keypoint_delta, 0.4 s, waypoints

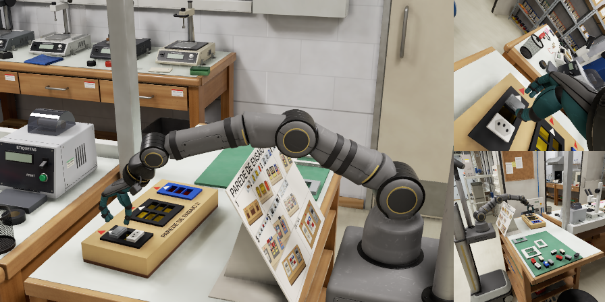R -265 690 1270, 0 100 0, -92 0 39, 36, tips 13 15 104, 18 64 105, 4 64 105. Base. Camera 793, 0 38 93, 100 0 0

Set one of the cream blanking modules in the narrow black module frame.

R500500501501500500501500500t500500500i500501500m500500500 B500444500
